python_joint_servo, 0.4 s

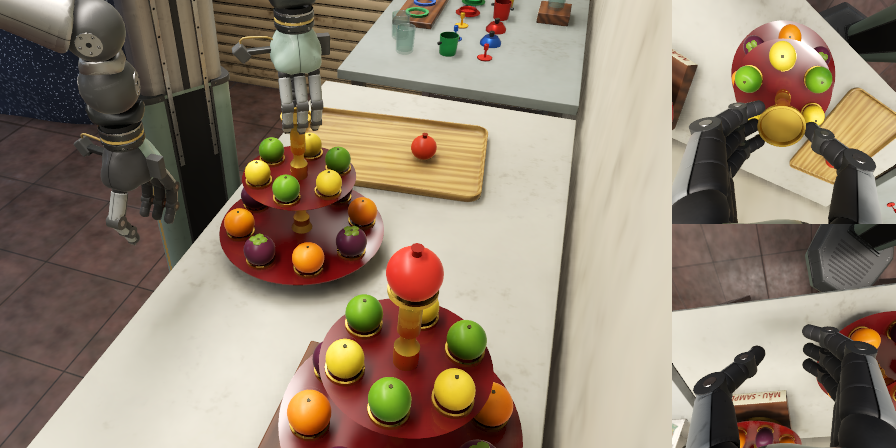R joints 99 55 -123 120 -65 -8 28, 419 -285 985, -1 0 -100, -54 84 1, 44, tips 0 -31 145, 23 29 146, 0 30 146, -23 29 146. L joints 106 11 -108 112 -70 8 167, 422 -1 1084, 0 -1 -100, -92 40 0, 49, tips 0 32 144, 23 -30 146, 0 -35 147, -23 -30 146. Torso joints 886. Base. Camera 1198 -473 1585, -63 45 -63, 58 82 0
right.servo_j([1.725, 0.962, -2.144, 2.089, -1.136, -0.134, 0.497])
right.gripper.move(0.044)
right.move_thumb(0.000, -0.031, 0.145)
right.move_index(0.023, 0.029, 0.146)
right.move_middle(0.000, 0.030, 0.146)
right.move_ring(-0.023, 0.029, 0.146)
left.servo_j([1.843, 0.191, -1.890, 1.950, -1.221, 0.147, 2.906])
left.gripper.move(0.049)
left.move_thumb(0.000, 0.032, 0.144)
left.move_index(0.023, -0.030, 0.146)
left.move_middle(0.000, -0.035, 0.147)
left.move_ring(-0.023, -0.030, 0.146)
torso.move(0.886)
base.move(0.000, 0.000, 0.000)

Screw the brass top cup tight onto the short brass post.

right.move_middle(0.000, 0.031, 0.146)
left.servo_j([1.894, 0.177, -1.946, 1.964, -1.156, 0.167, 2.321])
left.gripper.move(0.034)
left.move_thumb(0.000, 0.023, 0.143)
left.move_index(0.023, -0.025, 0.146)
left.move_middle(0.000, -0.025, 0.146)
left.move_ring(-0.023, -0.025, 0.146)
